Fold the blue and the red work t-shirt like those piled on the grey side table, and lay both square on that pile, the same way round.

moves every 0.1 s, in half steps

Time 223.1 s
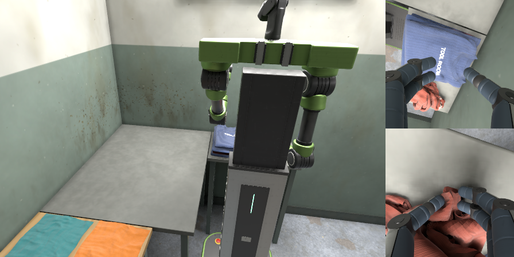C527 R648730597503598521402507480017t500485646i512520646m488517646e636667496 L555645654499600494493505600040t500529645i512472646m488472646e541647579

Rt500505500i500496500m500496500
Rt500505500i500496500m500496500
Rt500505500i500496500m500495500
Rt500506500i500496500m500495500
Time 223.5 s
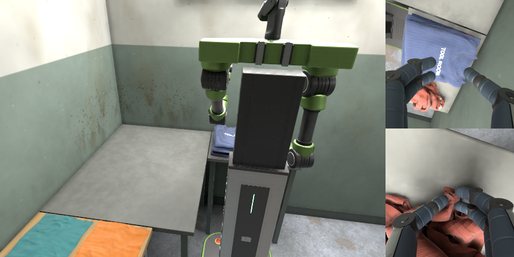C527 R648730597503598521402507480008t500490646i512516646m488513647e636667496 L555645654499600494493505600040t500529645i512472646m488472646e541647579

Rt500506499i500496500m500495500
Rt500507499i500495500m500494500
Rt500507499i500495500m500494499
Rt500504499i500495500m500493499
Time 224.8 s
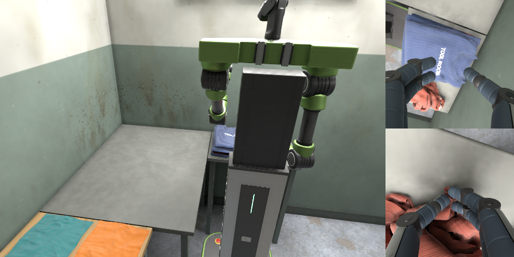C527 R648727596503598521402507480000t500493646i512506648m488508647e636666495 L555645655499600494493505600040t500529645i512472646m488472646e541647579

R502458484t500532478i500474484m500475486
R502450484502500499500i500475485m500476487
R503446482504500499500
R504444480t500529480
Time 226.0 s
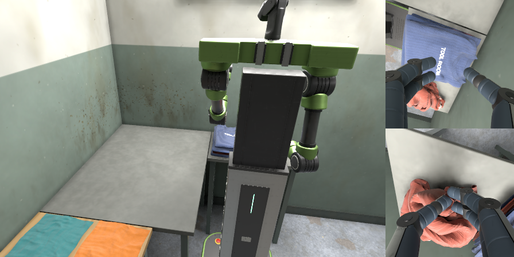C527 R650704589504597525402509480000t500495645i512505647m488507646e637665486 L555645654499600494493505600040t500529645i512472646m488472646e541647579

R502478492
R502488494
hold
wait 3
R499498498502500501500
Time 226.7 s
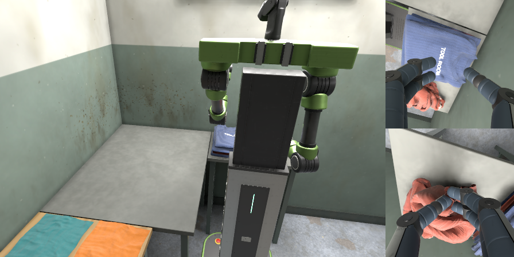C527 R651702588504597525402509480000t500495645i512505647m488507646e637665486 L555645654499600494493505600040t500529645i512472646m488472646e541647579

hold
hold
R501492502 L497500495
R504482507 L496502491502498501500
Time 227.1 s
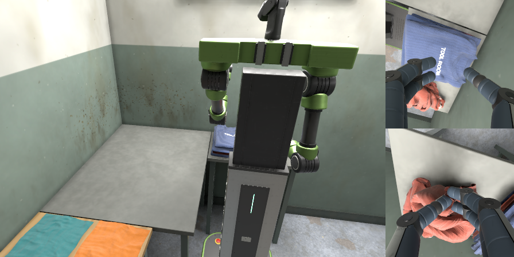C527 R651702588503597526402509480000t500495645i512505647m488507646e637665485 L555645654499600495493505600040t500529645i512472646m488472646e541647579

R505472512502502499500 L495504488
R506466514 L496504484502496501500
R508462517 L495506482502496501500
R510458517502500501500 L493506479502494501500
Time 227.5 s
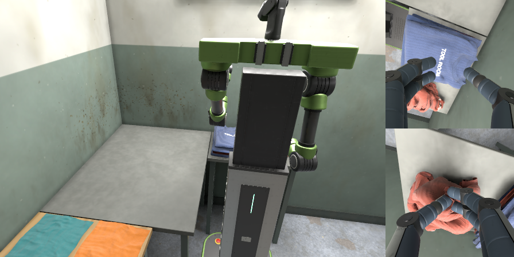C527 R652697591504596527402509481000t500495645i512505647m488507646e636666488 L554646652499600496491504600040t500529645i512472646m488472646e541649577

R511452520504500501500 L494506477502494499500
R511448520504500499500 L492506477502494499500
R511444522504502499500 L491508474504492499500
R512442524504502499500 L491510473504492501500
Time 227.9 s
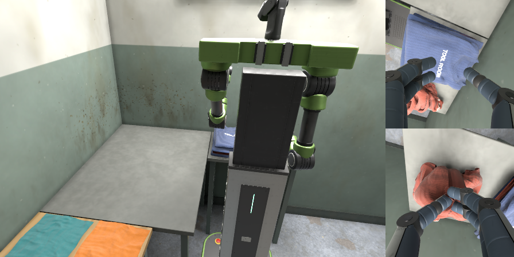C527 R653689594504596528402510482000t500495645i512505647m488507646e636666493 L553647649500600497487503599040t500529645i512472646m488472646e540651574

R511438526506502500500 L491510473504492501500
R513434527506502500500 L492510471504492499500
R513432527506500500500 L490510470504492499500
R513428529509500498500 L488512468504490499500
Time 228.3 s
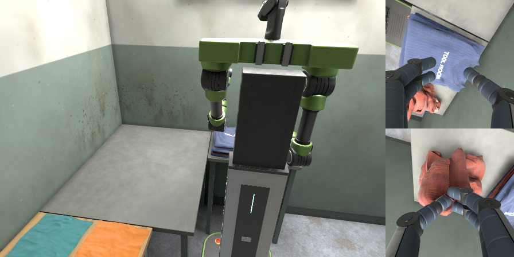C527 R656679599504595531402510482000t500495645i512505647m488507646e636667500 L551649645500600500483500599040t500529645i512472646m488472646e539654570

R513426529509500498500 L489512466504490499500
R513422529509502498500 L489512464504490499500
R513418529509502498500 L489512464504490499500
R512416530511502499500 L488514463504490499500
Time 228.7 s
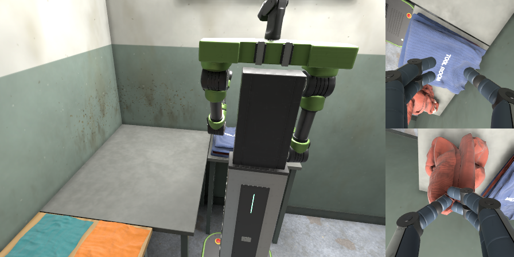C527 R658667604505593536402512484000t500495645i512505647m488507646e636667509 L550651640500600502478498597040t500529645i512472646m488472646e538657564

R512414530511502499500 L488514463504490499500
R510412530513502499500 L488514463504490499500
R511410528513502499500 L488514463504490499500
R510408530513502499500 L488514461504490499500
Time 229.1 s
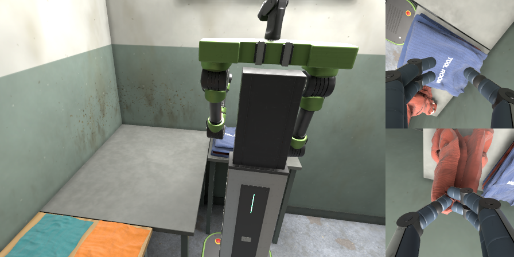C527 R659653609506591542402513485000t500495645i512505647m488507646e636665520 L548653635501600505472496596040t500529645i512472646m488472646e536660558

R510406530513502499500 L488514461504488499500
R510406530515502500500 L488514461504488499500
R510404530517502499500 L488514461504488499500
R510404530519504499500 L486514463504490499500
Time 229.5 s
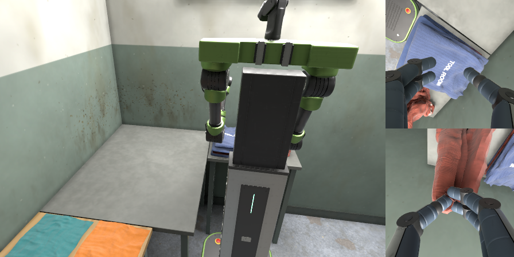C527 R661639614507587548402515488000t500495645i512505647m488507646e637662532 L546656629501600507466493594040t500529645i512472646m488472646e535662551

R508422523 L490510470504492499500
R504450514511502499500 L493506479
hold
R500492500
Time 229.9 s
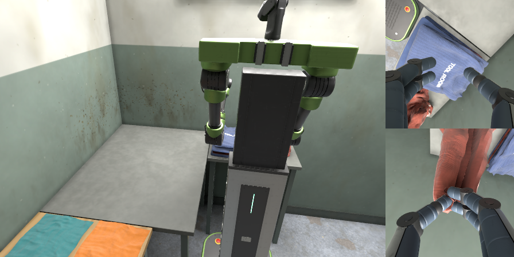C527 R662631617508584553402516489000t500495645i512505647m488507646e638660540 L545657626501600509464492593040t500529645i512472646m488472646e534664547

hold
hold
hold
hold
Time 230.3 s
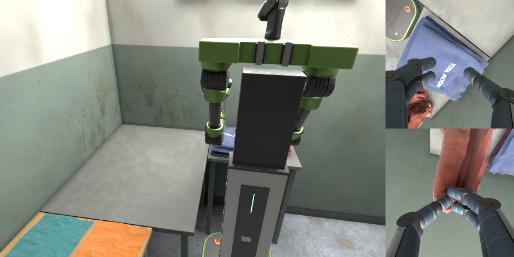C527 R662631617508584553402516489000t500495645i512505647m488507646e638660540 L545657626501600509464492593040t500529645i512472646m488472646e534664546

L498500499
hold
hold
L499500498
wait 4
R502470507506500500500 L497504487502496501500
R505440518512502501500 L492508477502494499500
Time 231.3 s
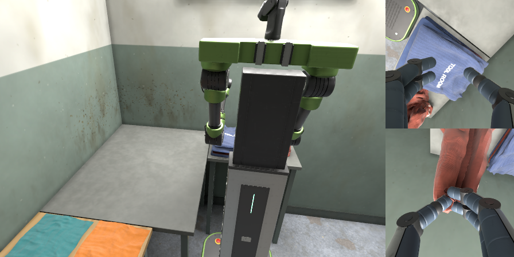C527 R662630617508584554402516490000t500495645i512505647m488507646e638660540 L544657626501600509463492593040t500529645i512472646m488472646e533664546

R508414525518502501500 L490512468504492499500
R508404525521502500500 L489512466505490497500
R506402523521502498500 L489512466504490499500
R507402521521502498500 L489512466505490497500
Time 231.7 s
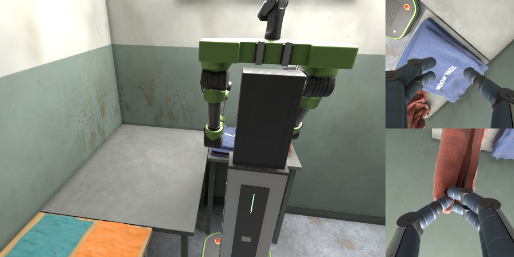C527 R663617622509578561402517492000t500495645i512505647m488507646e639654551 L543659622502599511459490591040t500529645i512472646m488472646e532665540

R505404518521502498500 L488512468504490499500
R506406516521502498500 L490512468504492499500
R503406513521502498500 L490512470504492499500
R503408511521502498500 L490510470504492499500
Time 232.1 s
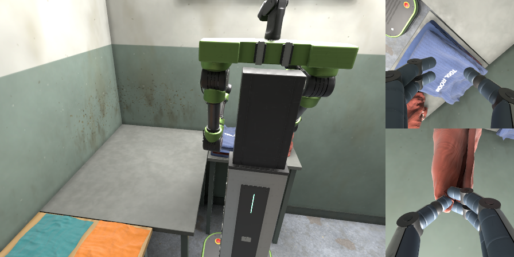C527 R664602625510571570402519495000t500495645i512505647m488507646e640648560 L541661617502599514454488588040t500529645i512472646m488472646e530666533

R500410508521500498500 L492510471502492499500
R500412506519500497500 L491510473502492499500
R499414504519500499500 L492508475502494499500
R501416502517500499500 L492508477502494499500
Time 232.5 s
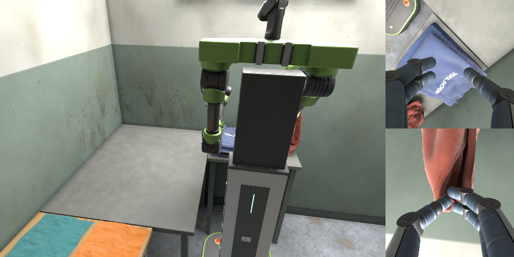C527 R665588627511563577402520497000t500495645i512505647m488507646e640641569 L540663613502599515451487586040t500529645i512472646m488472646e528667527

R499418502517500499500 L493508479502494499500
R499422502518500497500 L493506479502494499500
R500426500518500497500 L495506482
R500428500517500499500 L496504484502496499500
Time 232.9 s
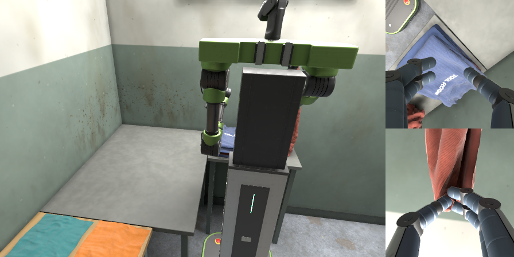C527 R665576628512556582402522499000t500495645i512505647m488507646e640634575 L539664610502599517448487584040t500529645i512472646m488472646e527667523

R500432500515500498500 L497502489
R500434500515500498500
R500440500513500497500
R501444498513500497500
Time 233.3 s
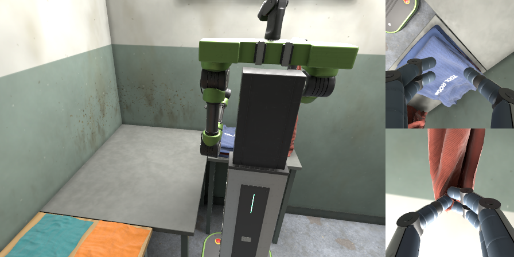C527 R665566629512550586403523501000t500495645i512505647m488507646e640628580 L538665609502598517447486584040t500529645i512472646m488472646e526667521

R501448498513500499500
R499452496511500499500
R499456496511500499500
R499460496509500498500
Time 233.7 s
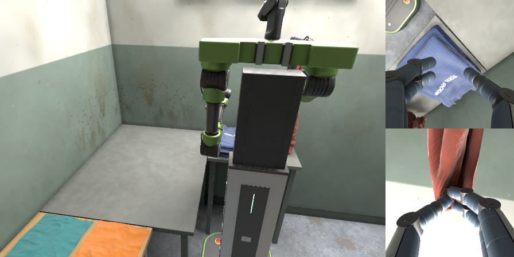C527 R665558629513545589403523502000t500495645i512505647m488507646e641623583 L538665609502598517447486584040t500529645i512472646m488472646e526667521

hold
hold
R499492496
hold
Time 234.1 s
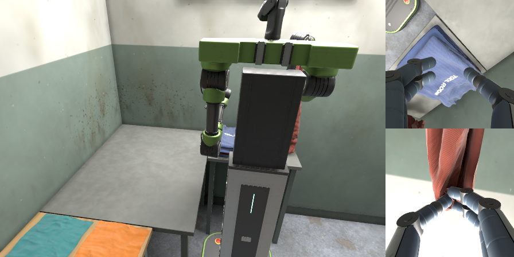C527 R665555629513542590403524503000t500495645i512505647m488507646e641621585 L538665609502598517447486584040t500529645i512472646m488472646e526667521

hold
hold
hold
hold
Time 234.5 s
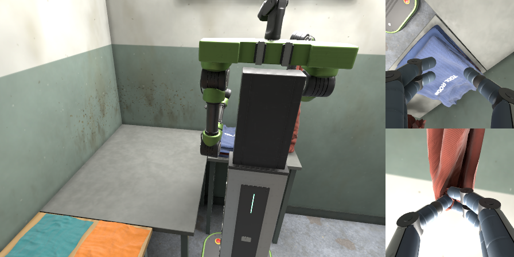C527 R665555629513542590403524503000t500495645i512505647m488507646e641621585 L538665609502598517447486584040t500529645i512472646m488472646e526667521

R501490498e502494499 L499492498e500492500
R501476498e502480499 L499478498e500478500
R501458498e502462501 L499460498e501460502
R499440496e501444502 L501442496e502450507
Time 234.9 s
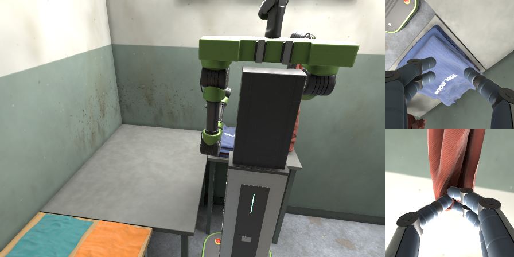C527 R665552629513542590403524503000t500495645i512505647m488507646e641618585 L538662609502598517447486584040t500529645i512472646m488472646e526664521

R499430496e500432506 L501430496e505444512
R499432496e501434504 L501432496e504442509
R499434496e501438502 L499434498e502442509
R499440496e500444500 L499440498e501442502
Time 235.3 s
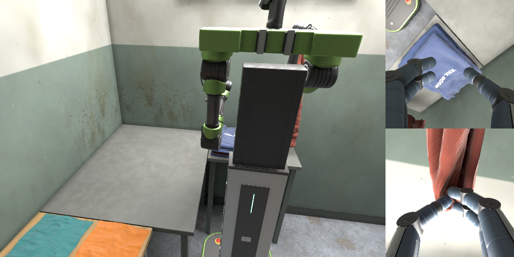C527 R665542629513542590403524503000t500495645i512505647m488507646e641608586 L539652609502598517447486584040t500529645i512472646m488472646e527656522

R499440496e501444498 L499442498e501442502
R499440496e501444498 L501442498e501442502
R499440496e501444498 L501442498e501442502
R501444496e501448496 L501446498e501442498
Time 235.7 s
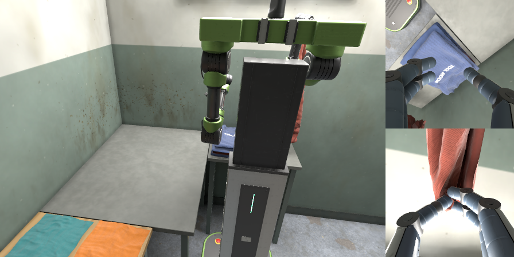C527 R665533629513542590403524503000t500495645i512505647m488507646e641599586 L538643609502598517447486584040t500529645i512472646m488472646e527647522

R501456498e501460490 L499456498e496444491
hold
hold
hold
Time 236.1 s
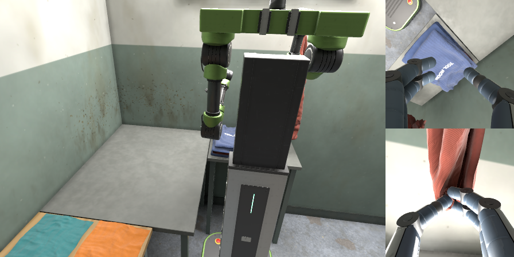C527 R665528629513542590403524503000t500495645i512505647m488507646e641594585 L538638609502598517447486584040t500529645i512472646m488472646e526640521

L501496498
hold
R499496496
hold
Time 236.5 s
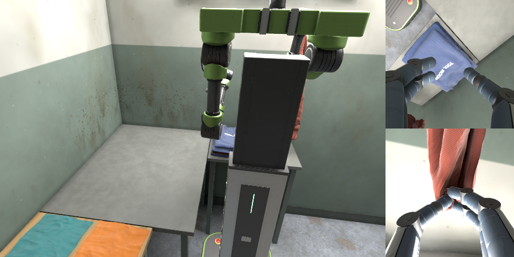C527 R665528629513542590403524503000t500495645i512505647m488507646e641594585 L538637609502598517447486584040t500529645i512472646m488472646e526639521

hold
hold
hold
hold
B499499501
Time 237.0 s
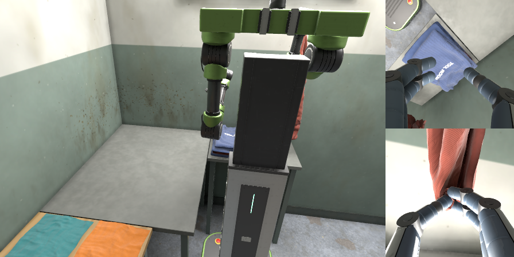C527 R665527629513542590403524503000t500495645i512505647m488507646e641593585 L538637609502598517447486584040t500529645i512472646m488472646e526639521

B495496506
B488491514
B480486524
B472480533
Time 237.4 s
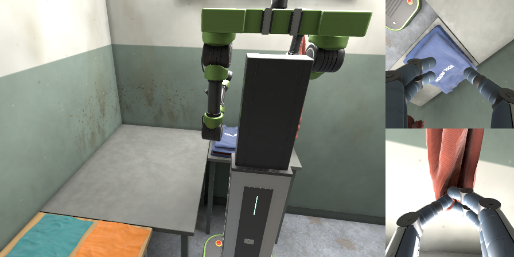C527 R661528629510543590403524499000t500495645i512505647m488507646e640593582 L536638604502599517444487582040t500529645i512472646m488472646e527639514

B465474541
B460469549
B455465555
B451461560
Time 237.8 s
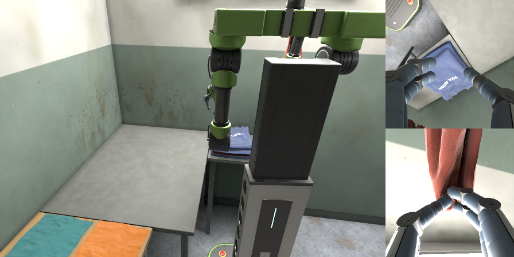C527 R652527618497542591404524486000t500495645i512505647m488507646e637593572 L531637577499598518433486573040t500529645i512472646m488472646e535639488

B448459564
B447457567
B445456569
B445455569
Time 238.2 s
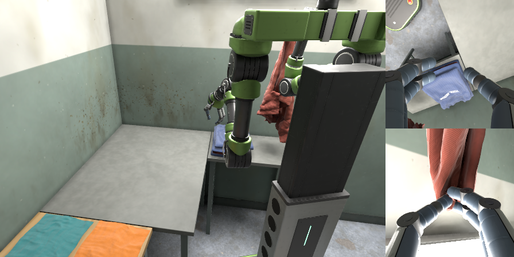C527 R641527606480542588409524467000t500495644i512505647m488507646e635593557 L531637542496598517420487559040t500529645i512472646m488472646e552639456

B445456568
B448458565
B450461561
B455464556
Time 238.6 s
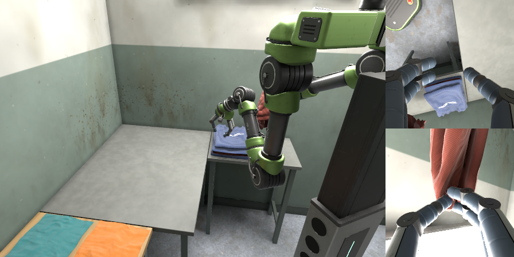C527 R634527591463542583416524450000t500495644i512505647m488507646e636594542 L537637507492598516410486542040t500529645i512472646m488472646e574639427

B459468551
B465473544
B471479535
B478484526
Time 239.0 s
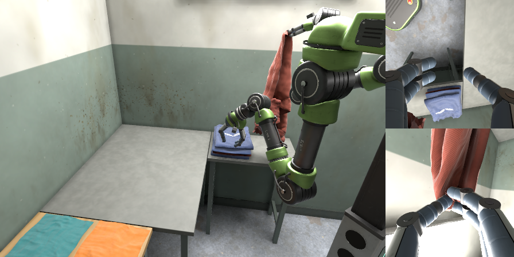C527 R630527581452542577424524440000t500495644i512505647m488507646e639594532 L546637485490598515406486530040t500529645i512472646m488472646e592639410

B485489518
B493495509
B499497506
B500495512
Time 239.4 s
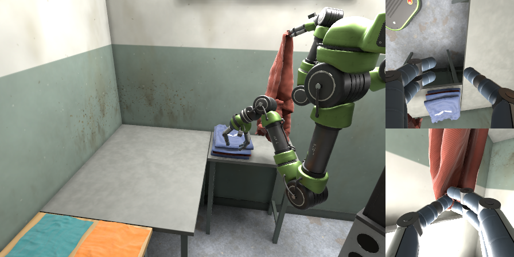C527 R629527578449542575426524437000t500495644i512505647m488507646e640594530 L548637479490598514405486526040t500529645i512472646m488472646e597639406

B499489524
B498483535
B498478545
B497474553
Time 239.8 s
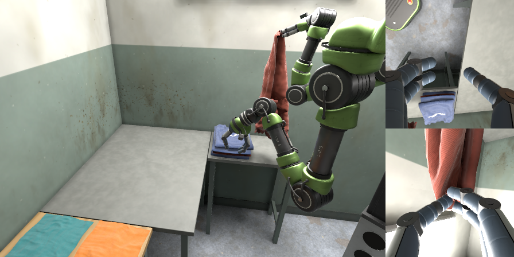C527 R618527578443542570432524430000t500495644i512505647m488507646e635593531 L547637472489598513402487517040t500529645i512472646m488472646e605639403

B497471561
B498468569
B499465575
B498463578
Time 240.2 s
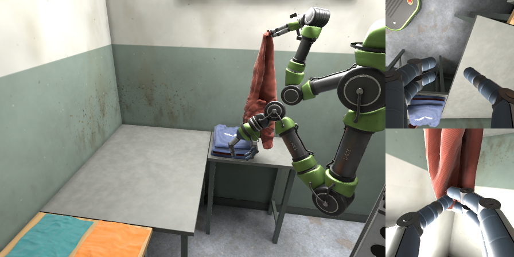C527 R600527575430542557447524418000t500495644i512505647m488507646e625594532 L552637456486598511401486498040t500529645i512472646m488472646e621639401

B498462580
B498462581
B498462581
B498463579
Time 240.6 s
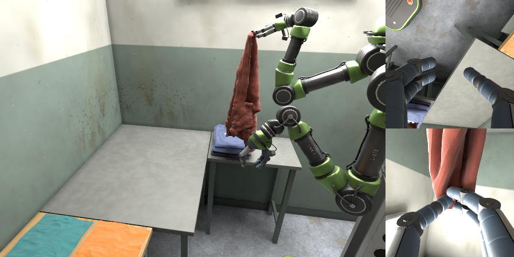C527 R579527566418542539468524408000t500495644i512505647m488507646e613593530 L560637440484598507404486474040t500529645i512472646m488472646e640639402

B498464575
B498467570
B498470563
B498474555
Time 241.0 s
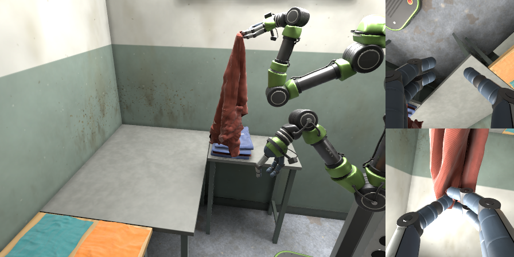C527 R562528555412542521488524404000t500496644i512505647m488507646e604594527 L570637428483598504412486455040t500529645i512472646m488472646e656639407

B498478546
B499483537
B499488526
B499493515
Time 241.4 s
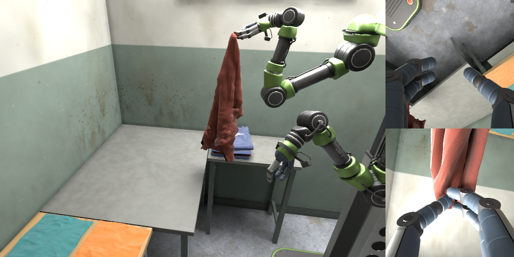C527 R554527548410542511499524403000t500496644i512505647m488507646e599594524 L576637422483598502417486445040t500529645i512472646m488472646e665639411

Rt500528481
hold
hold
hold
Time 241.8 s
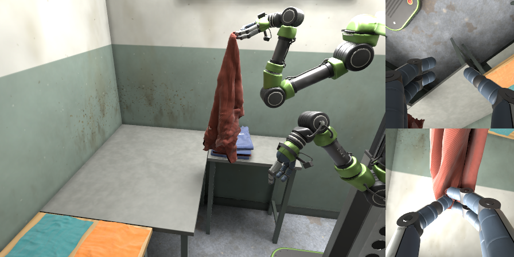C527 R554527547410542510500524403000t500496644i512505647m488507646e598593524 L577637421483598502418486445040t500529645i512472646m488472646e665639411

hold
hold
hold
hold
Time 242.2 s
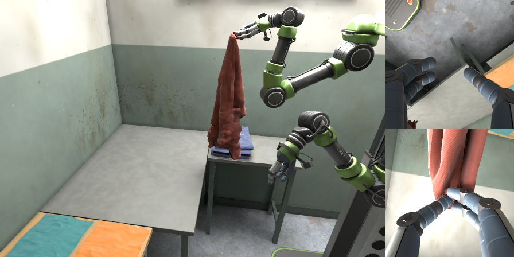C527 R554527547410542510500524403000t500496644i512505647m488507646e598593524 L577637421483598502418486445040t500529645i512472646m488472646e665639411

hold
hold
hold
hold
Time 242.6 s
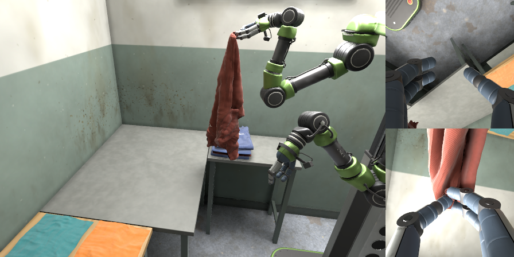C527 R554527547410542510500524403000t500496644i512505647m488507646e598593524 L577637421483598502418486445040t500529645i512472646m488472646e665639411

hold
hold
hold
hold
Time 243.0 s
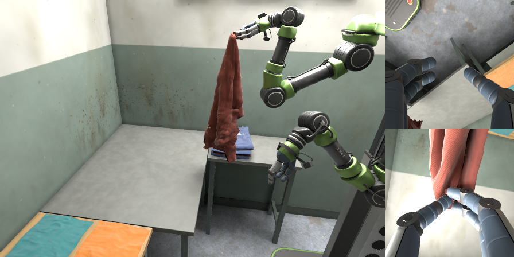C527 R554527547410542510500524403000t500496644i512505647m488507646e598593524 L577637421483598502418486445040t500529645i512472646m488472646e665639411

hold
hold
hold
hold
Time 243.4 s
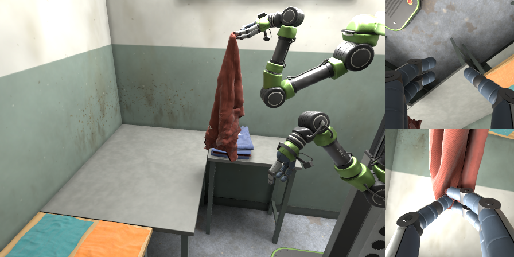C527 R554527547410542510500524403000t500496644i512505647m488507646e598593524 L577637421483598502418486445040t500529645i512472646m488472646e665639411

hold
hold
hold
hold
